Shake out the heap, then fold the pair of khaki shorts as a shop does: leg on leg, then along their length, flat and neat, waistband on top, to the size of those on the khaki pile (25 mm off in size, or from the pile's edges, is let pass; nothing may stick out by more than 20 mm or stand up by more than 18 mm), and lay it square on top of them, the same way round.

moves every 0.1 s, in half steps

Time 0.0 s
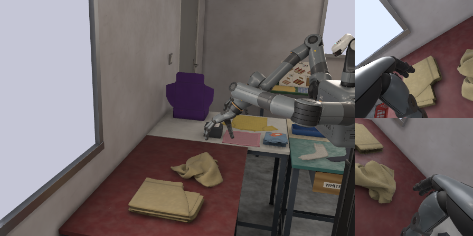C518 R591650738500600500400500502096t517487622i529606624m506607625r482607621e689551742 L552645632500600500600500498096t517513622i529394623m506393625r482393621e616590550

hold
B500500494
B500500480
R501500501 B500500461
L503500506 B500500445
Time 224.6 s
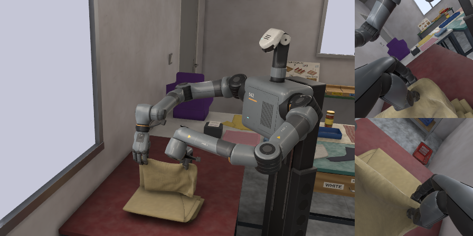C518 R469674620508594533477534409003t518539622i525559624m506558624r487554621e514613705 L516674609509594534477535409004t515462622i525442625m506442625r487448621e581626532

R493512473 L493512473e506496494
R493512473 L493512473501500501500e503500497
R493512473501500499500 L493514473
R493512473 L495512472
R496512473 L493512473501498499500
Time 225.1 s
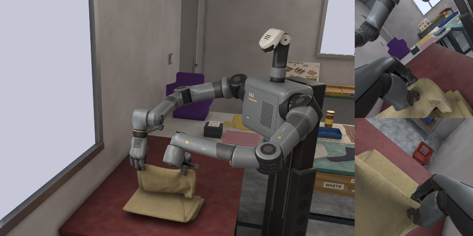C518 R467677614509594534477535409003t518539622i525559624m506558624r487554621e512616697 L515677602509594534476535409003t515462622i525442625m506442625r487448621e582626532

R496512473 L493512473
R493512473 L495512474
R493510476501500501500 L495510474
R497506486 L497506486
R500502494 L499502496
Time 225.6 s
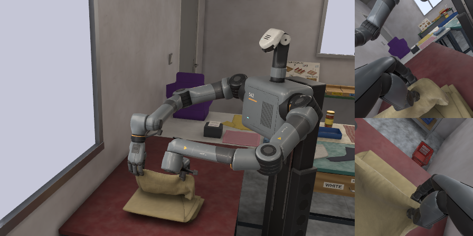C518 R466681607508593535477536409003t518539622i525559624m506558624r487554621e511618690 L513680596509593535477536410003t515462622i525442625m506442625r487448621e582627532

hold
L501498501
hold
hold
hold
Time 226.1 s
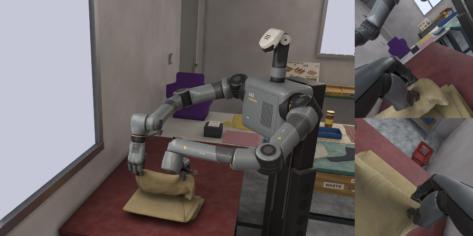C518 R466681607508593535477536409003t518539622i525559624m506558624r487554621e511618690 L513680596509593535477536409003t515462622i525442625m506442625r487448621e582627532

R500498500
R501496501e496496501 L500498500e500502497
Re497502503 Le500508494
Re497512503 Le502514493
Re497518503 L501496499e502518490
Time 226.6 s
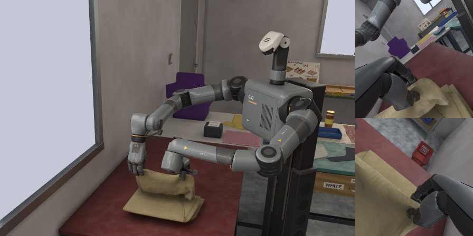C518 R466680608508593535477536409003t518539622i525559624m506558624r487554621e511619690 L513680596509593535477536409003t515462622i525442625m506442625r487448621e582629531

Re496520501 Le502522490
Re496522501 Le500524492
Re496522501 Le500522492
Re496520501 Le499522493
Re497518500 L501500501e500520494
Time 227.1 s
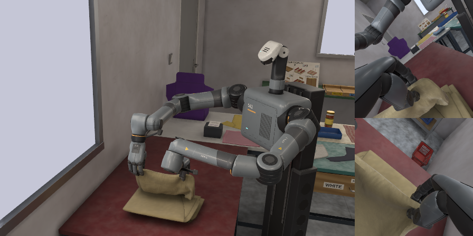C518 R466680608508593535477536409003t518539622i525559624m506558624r487554621e510625691 L513680596509593535477536409003t515462622i525442625m506442625r487448621e583635529

Re497516500 Le499516496
R500500500 L501500499
Re499506499 Le499508499
L500500500
hold
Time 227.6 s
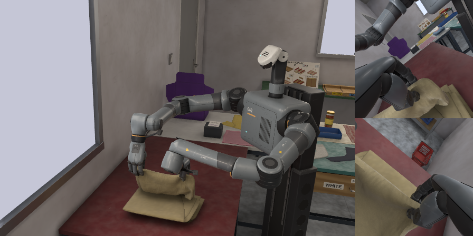C518 R466681608508593535477536409003t518539622i525559624m506558624r487554621e510627691 L513680596509593535477536409003t515462622i525442625m506442625r487448621e583638528

hold
hold
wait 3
R499510490501500499500 L499510490503500500500
R496520482 L495518480
R495522474501500499500 L493522476503500500500
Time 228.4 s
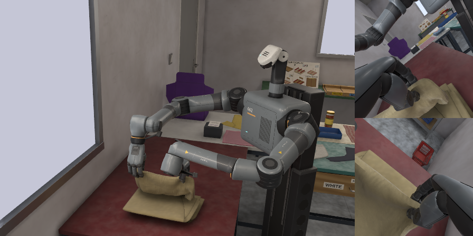C518 R465683606509593535477536410003t518539622i525559624m506558624r487554621e509628688 L512682594509593536477537410003t515462622i525442625m506442625r487448621e583639529

R493522473503500500500 L495524474503500500500
R493522476504500499500 L495524477503500500500
R496522479 L495522477503500500500
R495522477503500500500 L495522477
R495522477 L495524477503500500500
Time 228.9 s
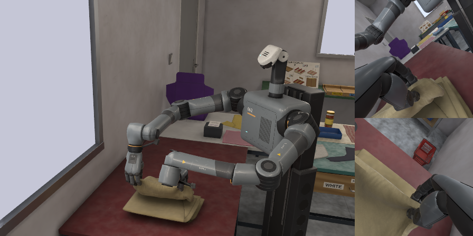C518 R464688600510592538477539411003t518539622i525559624m506558624r487554621e509631679 L511688588509592538477539411003t515462622i525442625m506442625r487448621e582641530

R495522477501500499500 L495522477
R495524477501500499500 L495522477503500500500
R495522480503500500500 L493522479503500500500
R496522482503500500500 L493522481503500500500
R496522482503500500500 L496522484503500497500
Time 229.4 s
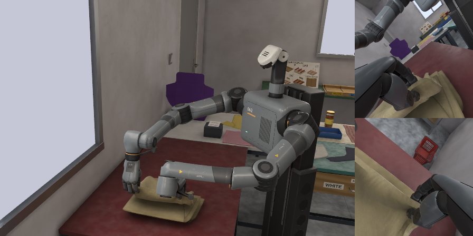C518 R462695594511591540478542412003t518539622i525559624m506558624r487554621e510632670 L509695582510591541477542412003t515462622i525442625m506442625r487448621e580643533

R496522482503500500500 L497522483503500497500
R496522482504500499500 L496522482503500500500
R497522483 L496522482503498500500e488498511
R497522483503500500500 L495522483503498500500
R497522483503500500500 L495520483503500500500
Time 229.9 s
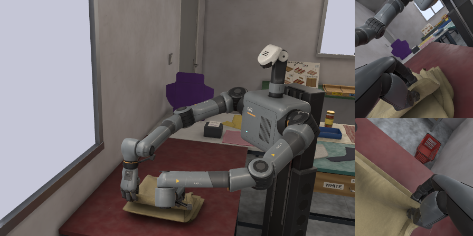C518 R461701589511589543478545413003t518539622i525559624m506558624r487554621e513634659 L508701577511589544478545414003t515462622i525442625m506442625r487448621e577644537

R496522482504500499500 L495520483503500500500
R496522484 L496520484503500500500
R499514490 L499514490
hold
L500498500500500500500
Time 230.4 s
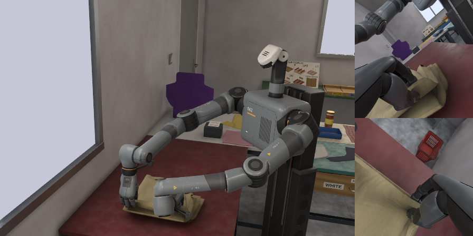C518 R460706586512588545478547414003t518539622i525559624m506558624r487554621e517634650 L507705574511588546478547415003t515462622i525442625m506442625r487448621e574644541

hold
hold
hold
hold
hold
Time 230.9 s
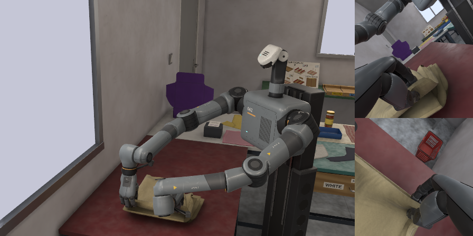C518 R460706586512589545478546414003t518539622i525559624m506558624r487554621e517634650 L507705574512588546478547415003t515462622i525442625m506442625r487448621e574644542

L499502499
R500500497
hold
hold
R500500500 L501498499
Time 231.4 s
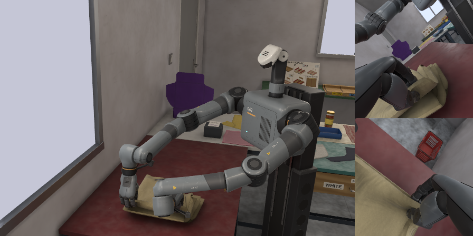C518 R460706586512589545478546414003t518539622i525559624m506558624r487554621e517634649 L507706574512588546478547415003t515462622i525442625m506442625r487448621e574644542

hold
hold
R500506497501500499500 L499506496
R500510494 L499512493
R500512492501498501500 L499512490500498500500
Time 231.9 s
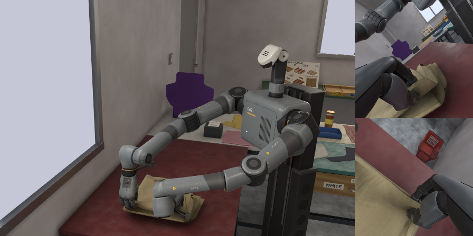C518 R460707585512588545478547414003t518539622i525559624m506558624r487554621e518634646 L507707573512588546478547415004t515462622i525442625m506442625r487448621e573644543

R499512493 L500510492
R499510496 L500508494
Rm500490496
Rt503525489 L499504499499500499500
hold
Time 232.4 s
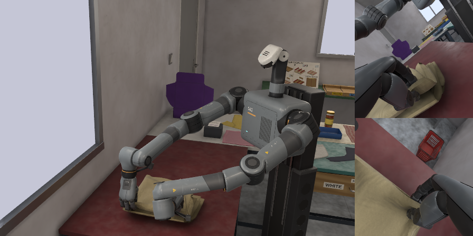C518 R460708585511588546479547415004t518538622i525559624m506558625r487554621e521633642 L507708573511588546478547415004t515462622i525442625m506442625r487447621e572644545

hold
R499506499 L499504496m500510495r500505498
R499506496499502499500t502517493i499489496m500495497r500502500 L497504494497500500500t504482493i499513495m500506497r500500499
R497506494497502500500t500500499i500500499m500503499r499508500 L497504494t503499499i500500499m500497499r499493499
R497506494t499489501i501508500m500509499r499509500 L496504493497500500500t502511502i501491500m500491500r499487500
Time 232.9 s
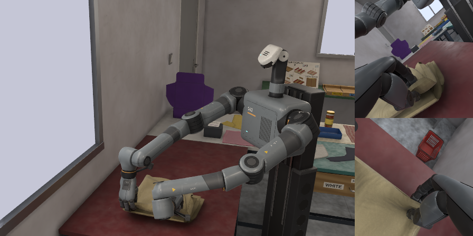C518 R460708584512588546478547414005t518538622i525559624m506559625r487556622e522633640 L507708572511589545478546414005t515462622i525442625m506441625r487446622e571644545

R496506496497500500500t499487502i501509501m500509500r499508499 L496504496497500500500t501513502i501490500m500491500r499490499
R499504496497500500500t499488502i501509501m500508501r499508499e497502506 L497502497497500500500t501512501i501491500m500492500r499490500
R499504496497500500500i501509501m500506501e497504511 L499500496497500500500t500506500i500496500m500497500r500495500
R497504497497500500500t500498500m500505500e500502503 L499500496497500500500i500501500m500501500r500498500e499496501
R497502494496500501500t500499500m500506500r500503500e506498494 L497500494496500501500t500504500i500499500m500499500r500498500e497492497
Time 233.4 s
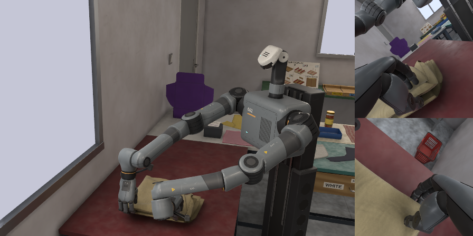C518 R459709583511590543478544413031t516524624i526571625m506570624r486568621e522633640 L506709570512590542478544413028t517476624i526431625m506431625r485431621e571643545

R497498491496500501500i500499500m500501500 L497498491496500501500t500502500i500499500m500499500e500492497
R500498489496500501500m500499500 L499498490496498501500t500501500
R499494487496500501500t500497500i500502500m500501500r500504500e497490503 L497494489496498501500t500501500i500497500m500497500r500497500
R497480489491500503500t501496500i500504500m500503500r500505500e465488545 L499482490493500501500t500504500i500495500m500495500r500495500
R494466494489500503500 L499468493489502503500m500495500
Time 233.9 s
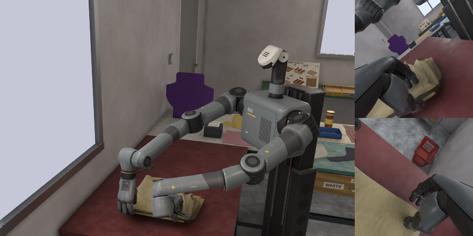C518 R458707579510592539477540411036t516521624i526573625m506573624r485573621e520632642 L505707567510592538478539411035t517479624i526428625m506427625r485427621e572642542

R496460496486500503500i500502500 L497462494486500503500
R500460494486500503500t500499500 L500462494486500503500m500499500
R500460492486502503500 L500462492487500504500
R497464491487502504500 L500466492489500503500
R499478496491500503500 L500478494493500501500
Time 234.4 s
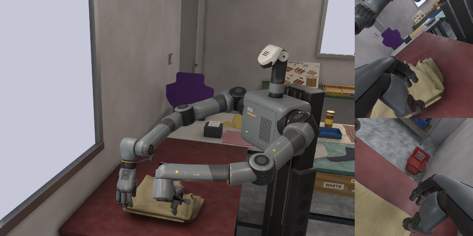C518 R458697577507596527476527407039t517519624i526575625m506575624r485575621e513629657 L505697565507596526477527406040t517481624i526425625m506424625r485425621e577637533

hold
hold
hold
R503502503504500499500t500498500i500502500m500502500r500502500 L499502504503500500500t500503500i500497500m500498500r500497500
R507502507507500499500t500492500i501508500m500508500r499508500 L498502510507500499500t500508500i501492500m500492500r499492500
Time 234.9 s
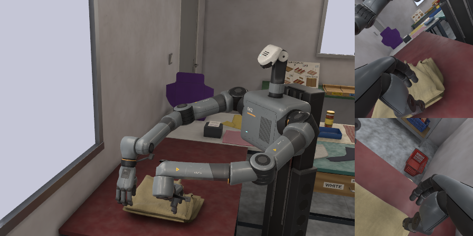C518 R458696577507596526476527407040t517519624i526575625m506575624r485576621e512629657 L505696565507596525477526406041t517482624i526425625m506424625r485424621e577637533

R508502509507500499500t500487500i501513500m500513500r499513500 L500502511509500497500t500513500i501487500m500487500r499487500
R507502510507500499500t500483500i502516500m500516500r499516500 L498502510507500499500t500516500i502484500m500484500r499484500
R508502509509500497500t500482500i501515500m500517500r498517500 L497502511507500499500t500517500i501486500m500483499r499485500
R508502506509500497500t500484499i501514500m500515500 L498504510508500500500t500514500i501485500m500485500r499485500
R507502507506500497500m500510500r499508500 L498504510508500500500t500510499r499491500
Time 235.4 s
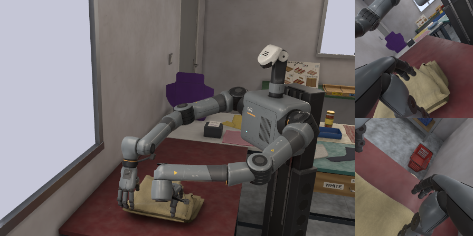C518 R460697580509594533477534409087t517495624i528598625m506598625r483598621e512628657 L504697568508594533477534409087t517505624i528402625m506401625r483402621e576639536

R508502509506500497500i500505500r500505500 L498502510507500499500m500496500r500495500
R510502510509500497500 L498502513507500499500
R508502509509498497500 L500502511507500499500
R507502507507498499500 L498502510509500497500
R507504507507500499500 L498504510507500499500
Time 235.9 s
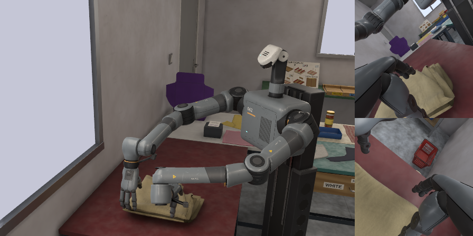C518 R462697582510591539478541411095t517491623i529601625m506603625r482603621e513628656 L504697571510591540478541412095t517509623i529399625m506397625r482397621e574640539

R504512507 L500514508
R504522507 L500524506
R503526506 L501526504
R500526506 L501526504
R500528506 L501526504500500500500
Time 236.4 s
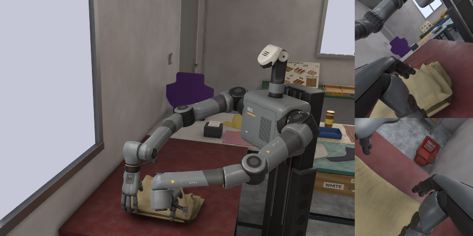C518 R463703584511591541478542412095t517491623i529601625m506603625r482603621e513631656 L504703573510591541478542412095t517509623i529399625m506397625r482397621e572642542

R503528506 L501526504
R503526506 L501526504
R503524506 L501524504
R501514504 L500514503
hold
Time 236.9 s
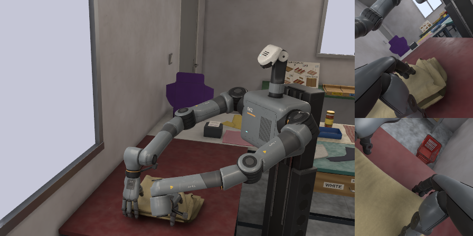C518 R464709585511591541478542412095t517491623i529601625m506603625r482603621e514634656 L504709574510591541478543412095t517509623i529399625m506397625r482397621e570644547

R500500500 L500500500
hold
hold
R501498504e494492506 L501500504
R501498507 L503498509
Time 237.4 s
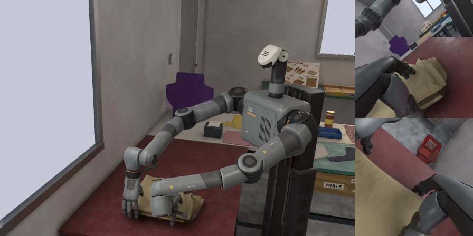C518 R464709586511590541478543412095t517491623i529601625m506603625r482603621e514633657 L504710575510591541478542412095t517509623i529399625m506397625r482397621e570644547

R503496509 L503498511
R503496509 L503498511e504498490
R501498510 L504498510
R503500509 L504498510
R506498509 L506500509
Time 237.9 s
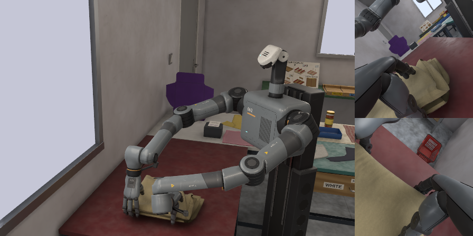C518 R464709588511591541478542412095t517491623i529601625m506603625r482603621e512633661 L505709577510591541478542412096t517510623i529399625m506397625r482397621e572645544

R506498509 L507500510
R507500510 L505500511
R507500510i500501500 L505500511t501497501
R504500510501500501500 L505500511
R506500509 L507500510
